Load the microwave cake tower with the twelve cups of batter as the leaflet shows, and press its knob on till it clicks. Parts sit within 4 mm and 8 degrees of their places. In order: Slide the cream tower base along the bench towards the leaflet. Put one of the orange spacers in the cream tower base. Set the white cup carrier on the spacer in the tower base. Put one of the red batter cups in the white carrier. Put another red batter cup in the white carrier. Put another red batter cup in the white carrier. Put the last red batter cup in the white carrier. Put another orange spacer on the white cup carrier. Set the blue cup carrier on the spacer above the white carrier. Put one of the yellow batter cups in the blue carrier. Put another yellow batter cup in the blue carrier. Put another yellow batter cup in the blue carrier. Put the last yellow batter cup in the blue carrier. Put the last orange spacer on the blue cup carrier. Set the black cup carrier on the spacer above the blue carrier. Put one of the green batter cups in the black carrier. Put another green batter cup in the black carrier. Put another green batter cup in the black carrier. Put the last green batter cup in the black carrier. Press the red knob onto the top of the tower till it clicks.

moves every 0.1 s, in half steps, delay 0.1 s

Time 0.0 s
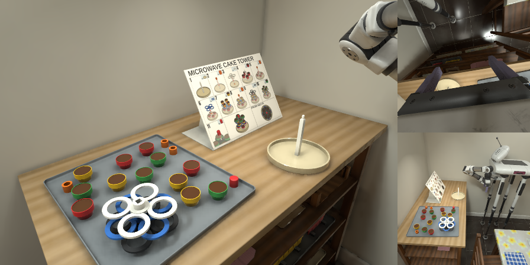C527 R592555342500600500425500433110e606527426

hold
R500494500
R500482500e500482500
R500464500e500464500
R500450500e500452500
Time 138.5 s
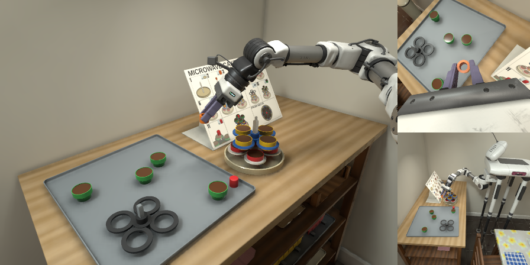C527 R503576423435576497496500600027e628544448

R612482530500488498500
R610486530498488498500
R606494529500488500500
R596502525500488500500
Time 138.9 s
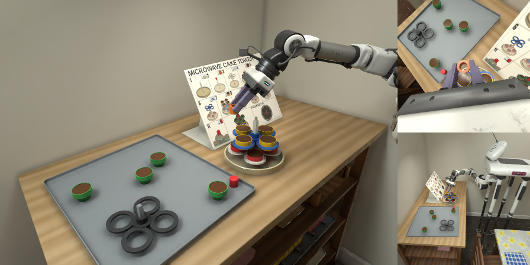C527 R526573429436577492487500599027e650551440

R567510517
R537514509
R514514503500498500500
R506508502
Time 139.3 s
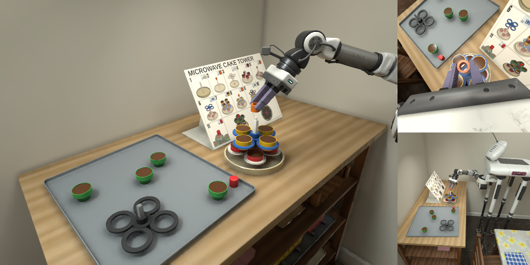C527 R540574433437576489482500598027e663558432

hold
R502500502
hold
hold
hold
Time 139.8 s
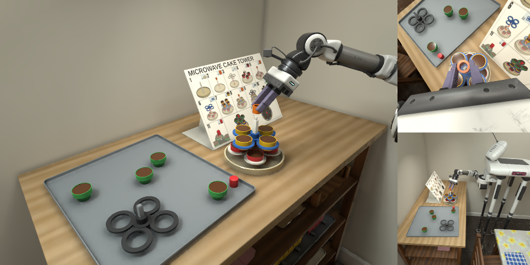C527 R541575433437576488481500598027e664559431

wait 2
R498510498
R498520498
R498524498
R498522498
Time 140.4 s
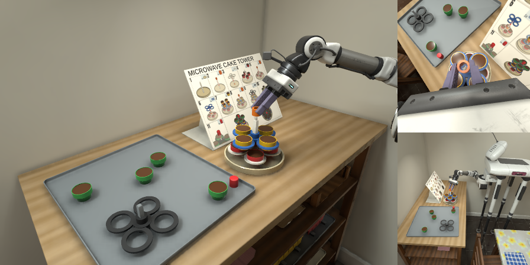C527 R540578433437576488481500598027e664560431

R498522498
R500522500
R502526500
R500532500
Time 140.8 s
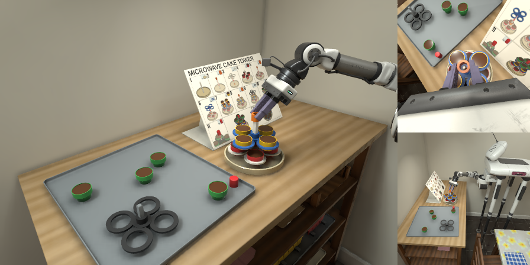C527 R540582433436576488481500598027e664563430

R498542500
R500546500e503530492
R500538500e500526494
R500524500500500498511
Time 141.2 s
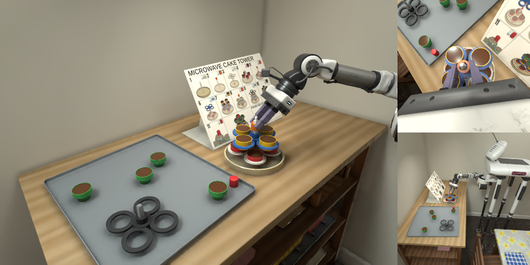C527 R540591433436576488481500598027e665567429

R500512500
hold
hold
hold
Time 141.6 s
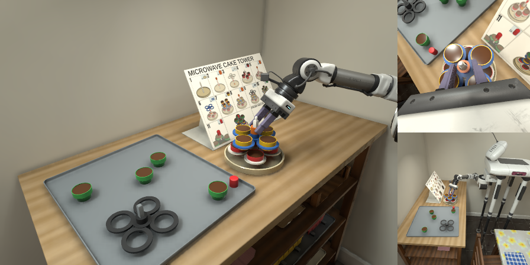C527 R540593433437577488481500598038e665569429

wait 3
R500488500
R500470500
R498440500
R496416496
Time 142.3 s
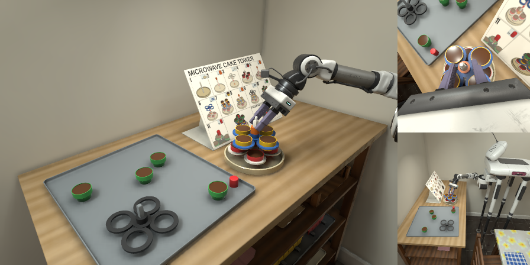C527 R540589433437577488481500598038e664567429

R491400493
R483398485
R464420468500500498500
R444454450500500498504
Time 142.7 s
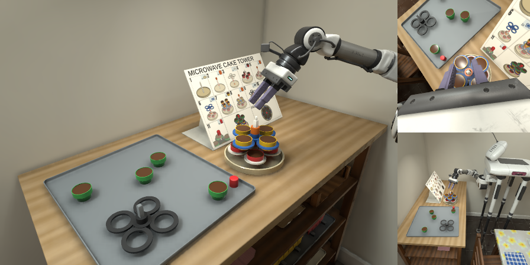C527 R538569431437577488481500598038e661556433

R427492435500500496500
R421518429500500496500
R419530427502500496500
R419534427502500496500
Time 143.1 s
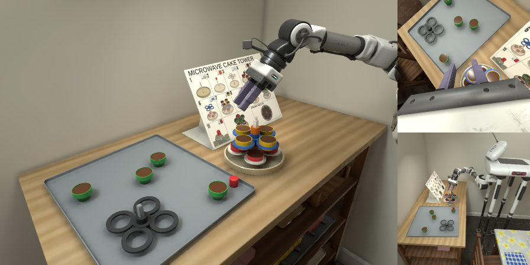C527 R523568418440579488481501598038e647544441

R419534425502498496500
R419534425500500496500
R419532427500500496500
R419532427500500496500
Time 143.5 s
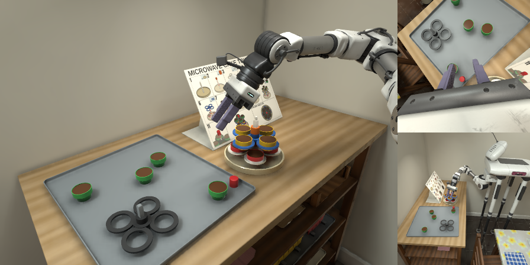C527 R507575403443581489481500598042e626536447

R419534427502500496500
R419534427502500496500
R419534427502500496500
R419534427502500496500
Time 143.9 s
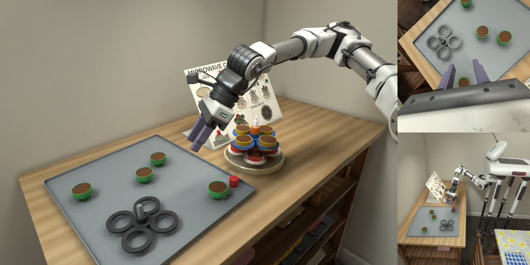C527 R491581388446583489481500598042e600530447

R419534427502500496500
R419534427502500496500
R421534427500500496500
R423538429500500496500
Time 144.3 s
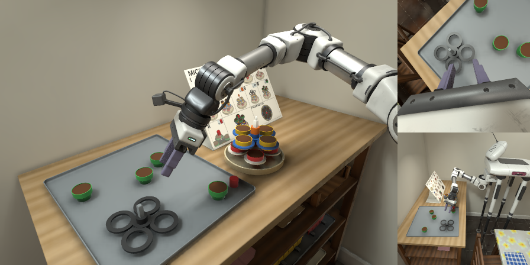C527 R474588373448585490481500598042e574529440

R434552440502500496500
R449562455502500496500
R472556476
R489538493
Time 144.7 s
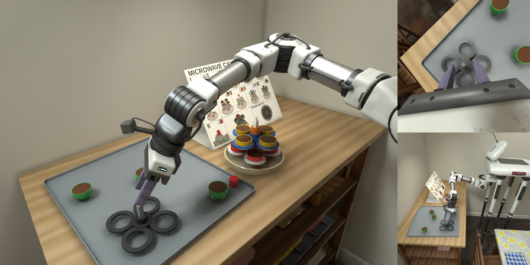C527 R462598361451587490481500598042e555534431

R498520500
R500510500
R498506500
hold
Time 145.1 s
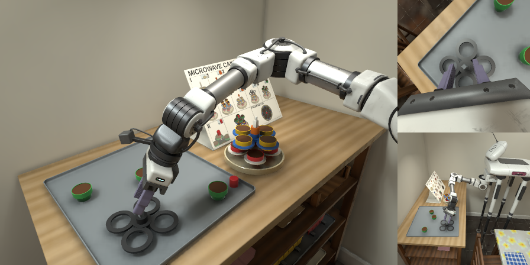C527 R462602361451587490481500598042e553537430

hold
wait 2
R502510500
R502522500
R502534500
